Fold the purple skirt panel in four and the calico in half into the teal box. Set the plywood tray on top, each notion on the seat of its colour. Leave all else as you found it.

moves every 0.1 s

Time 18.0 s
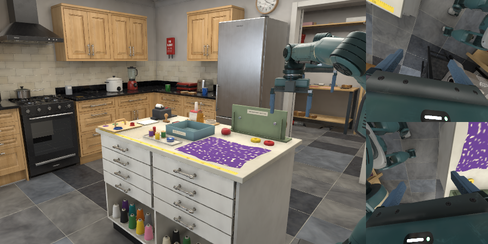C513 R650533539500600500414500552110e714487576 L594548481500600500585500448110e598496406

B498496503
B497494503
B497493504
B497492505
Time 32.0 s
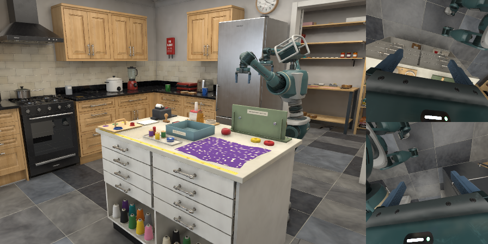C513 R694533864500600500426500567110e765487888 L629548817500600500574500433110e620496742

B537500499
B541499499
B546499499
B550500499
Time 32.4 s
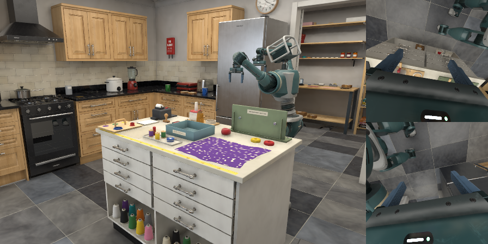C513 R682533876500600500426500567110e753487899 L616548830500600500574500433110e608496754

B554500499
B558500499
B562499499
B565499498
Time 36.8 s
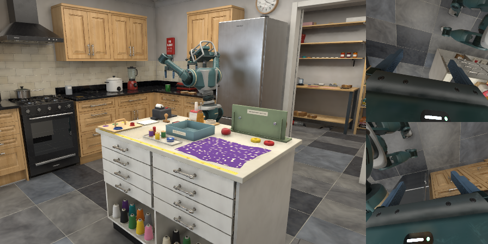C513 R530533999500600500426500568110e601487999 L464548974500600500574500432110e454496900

B524504518
B528505521
B532506525
B536507529
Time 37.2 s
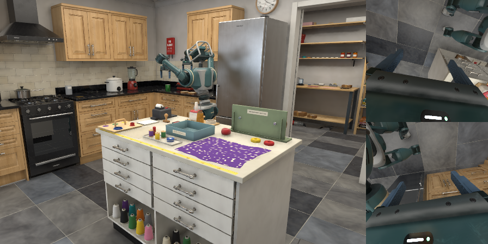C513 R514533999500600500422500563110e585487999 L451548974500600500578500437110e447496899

B540508532
B543508534
B547509537
B551510540
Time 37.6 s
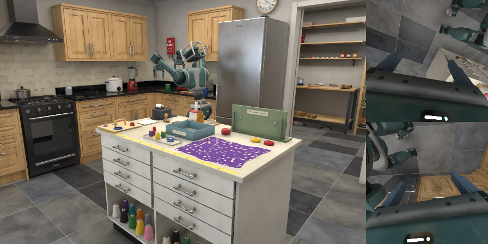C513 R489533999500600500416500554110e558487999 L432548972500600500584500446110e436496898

B555511543
B558511545
B560512548
B563513550
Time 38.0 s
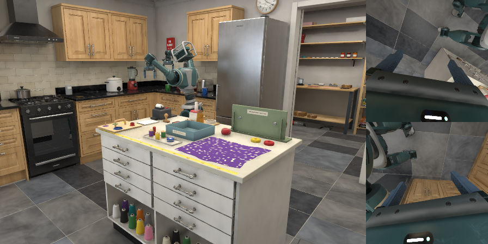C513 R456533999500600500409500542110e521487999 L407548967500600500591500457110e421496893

B565514552
B568514553
B570515555
B572515557
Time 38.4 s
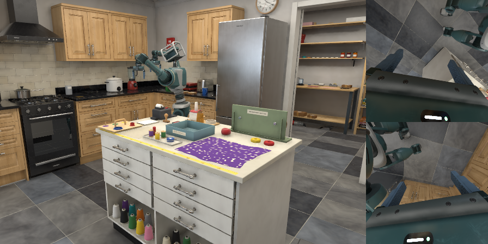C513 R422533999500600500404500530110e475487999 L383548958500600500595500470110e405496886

B573516558
B574516559
B575516559
B576516560
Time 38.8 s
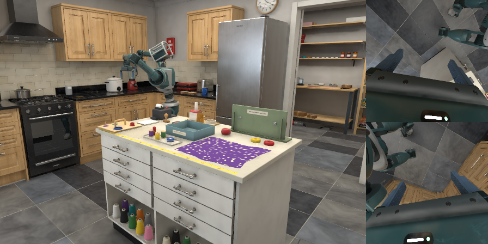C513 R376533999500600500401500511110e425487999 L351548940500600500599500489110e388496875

B576517560
B576517561
B576516561
B576516560
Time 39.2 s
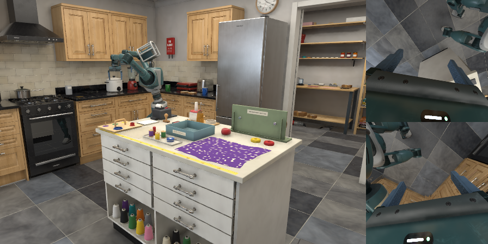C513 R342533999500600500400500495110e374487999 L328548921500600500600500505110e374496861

B576516559
B575516559
B573516559
B572516557
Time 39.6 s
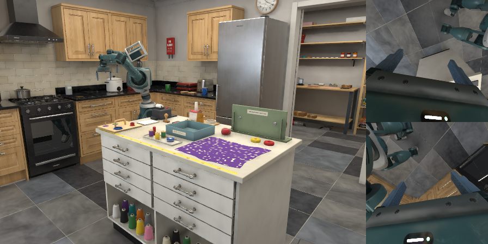C513 R302533973500600500403500476110e327487999 L305548893500600500597500524110e362496845

B570515555
B568514554
B566513552
B564513550
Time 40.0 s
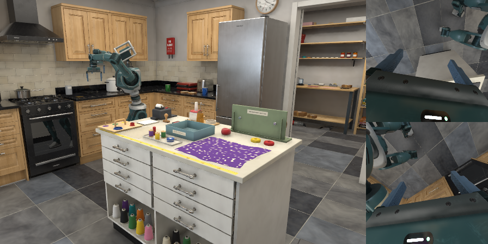C513 R275533946500600500408500461110e287487999 L290548867500600500592500539110e354496829

B561512548
B557512546
B554511543
B551510541
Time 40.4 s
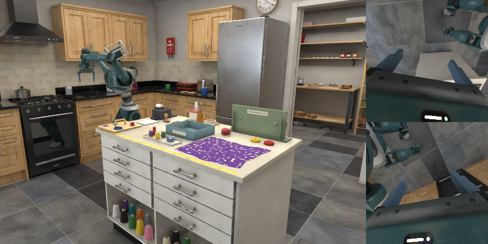C513 R258533924500600500413500450110e256487998 L282548847500600500587500549110e349496814

B548509538
B545509535
B541508532
B537507529
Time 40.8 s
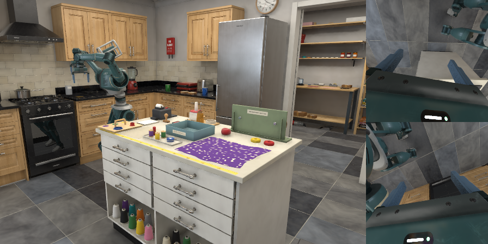C513 R243533899500600500419500441110e235487975 L276548825500600500581500559110e347496802

B532506525
B528505522
B524504519
B520503515
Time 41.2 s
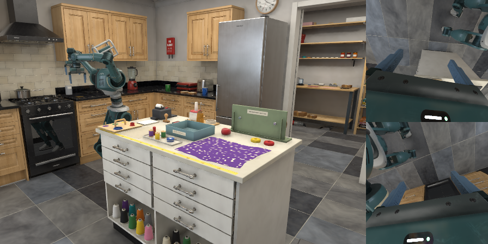C513 R236533885500600500423500436110e223487959 L274548814500600500577500564110e346496795

B515502512
B510502508
B505501505
B502500502
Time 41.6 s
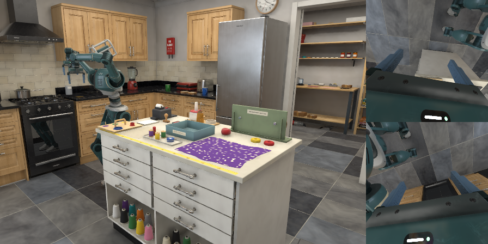C513 R235533881500600500425500434110e219487953 L273548810500600500575500566110e346496792

B503499502
B507499504
B511500507
B515500510
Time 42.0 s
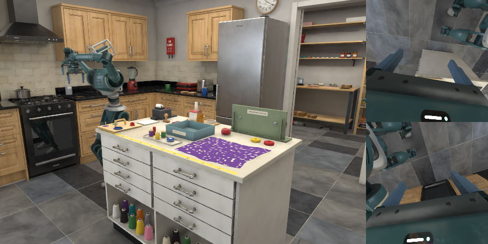C513 R232533878500600500426500433110e216487951 L272548808500600500574500567110e345496791

B518499513
B522498516
B525498519
B529498521
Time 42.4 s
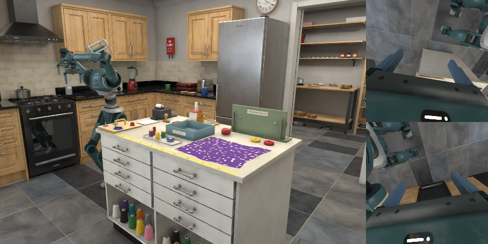C513 R226533868500600500429500430110e207487941 L269548800500600500571500570110e343496786

B533498523
B536498525
B539498528
B542498531
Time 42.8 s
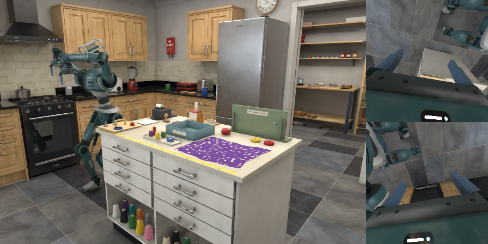C513 R217533851500600500435500424110e193487923 L265548787500600500566500576110e340496779

B546498533
B549498535
B552497537
B554497539
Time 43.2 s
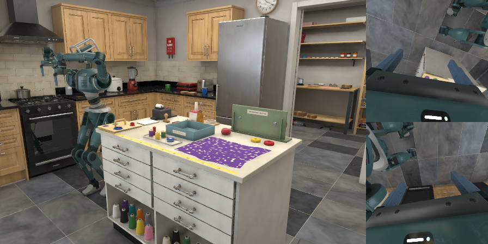C513 R207533828500600500443500418110e176487898 L262548769500600500557500582110e337496769

B557498541
B560498543
B563498545
B565497546
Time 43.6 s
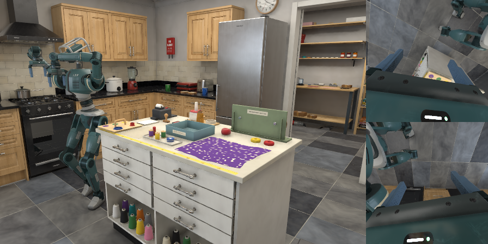C513 R198533798500600500454500411110e159487864 L260548746500600500546500589110e335496757

B566497548
B568498549
B570498551
B573498552
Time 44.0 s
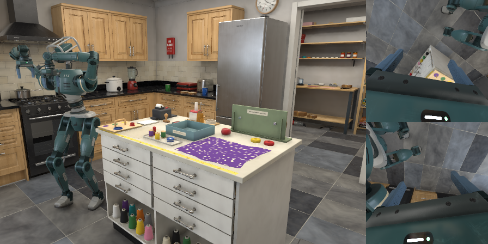C513 R193533763500600500467500406110e145487823 L262548721500600500533500594110e334496742

B574497553
B575498554
B576498555
B577498555
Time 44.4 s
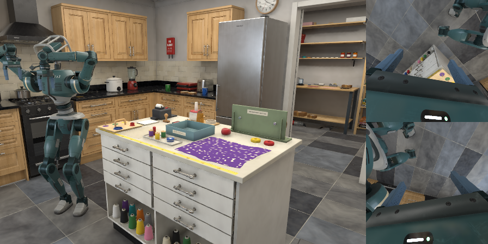C513 R193533724500600500483500402110e136487776 L268548693500600500518500598110e336496726

B578497555
B579498556
B579498557
B579498557
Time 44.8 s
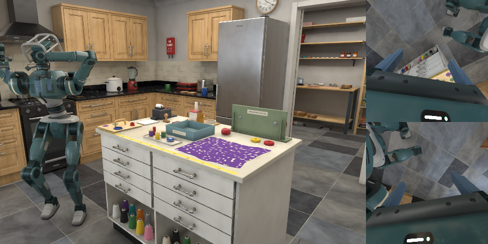C513 R198533689500600500497500400110e135487726 L277548669500600500503500600110e340496710

B579498557
B579498557
B579497557
B578497556
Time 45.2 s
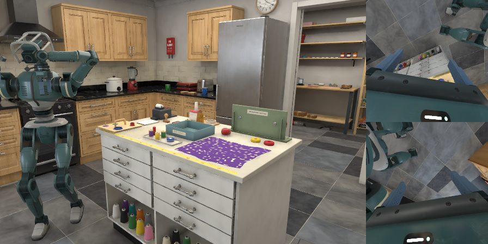C513 R213533645500600500516500401110e142487677 L293548641500600500484500599110e347496694

B578498555
B577498555
B576498555
B574498554
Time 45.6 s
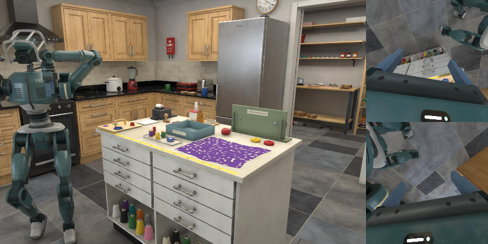C513 R232533611500600500531500405110e157487630 L312548619500600500469500595110e356496680

B573498552
B571497551
B570497550
B568498549
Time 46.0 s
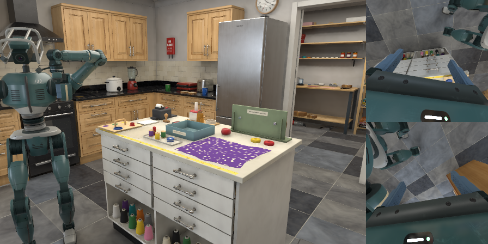C513 R254533582500600500545500411110e177487589 L332548602500600500455500589110e367496669

B566498548
B564498546
B562497544
B559497542
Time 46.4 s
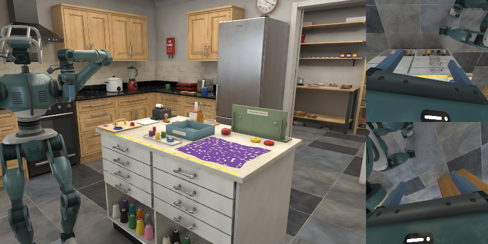C513 R277533559500600500557500418110e201487555 L352548589500600500444500583110e378496660

B556497540
B553498538
B551498537
B548498535
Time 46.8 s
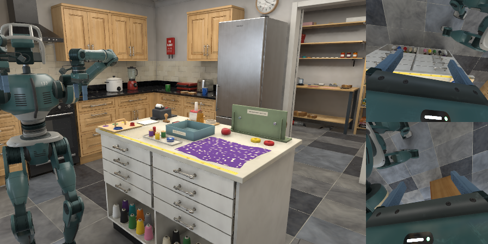C513 R299533542500600500565500424110e224487530 L370548581500600500435500576110e388496654

B545498532
B541498529
B538498527
B535498525
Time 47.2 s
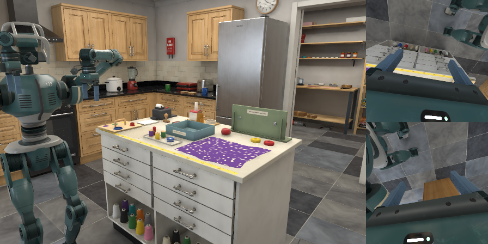C513 R315533533500600500571500430110e244487512 L382548576500600500429500571110e396496650

B531498523
B528498520
B524498518
B520498515
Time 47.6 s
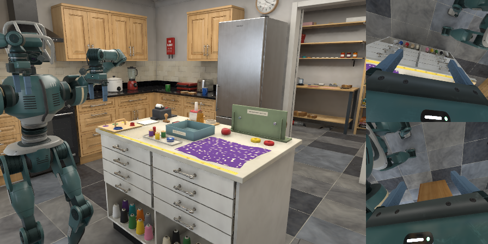C513 R329533525500600500576500434110e258487500 L394548573500600500425500566110e402496648

B517499512
B513499509
B509499507
B505500504
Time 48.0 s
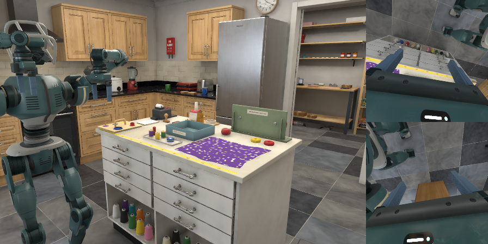C513 R334533522500600500577500436110e265487495 L398548572500600500423500564110e404496647

hold
hold
hold
hold
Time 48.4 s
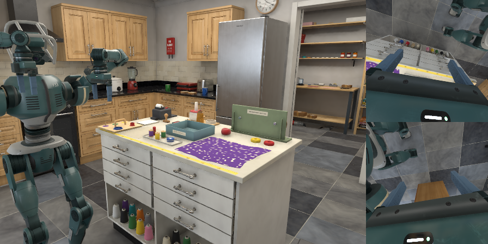C513 R335533522500600500577500436110e266487495 L398548572500600500423500564110e405496647

hold
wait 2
B503498505
B508496512
B514493519
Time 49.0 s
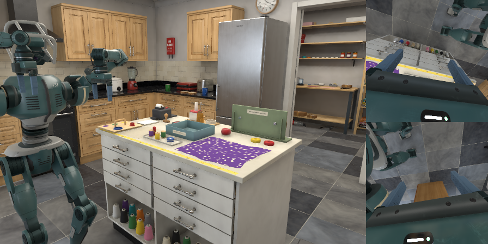C513 R336533522500600500578500438110e268487493 L399548572500600500422500563110e404496647

B519490526
B524488534
B529486541
B533484547
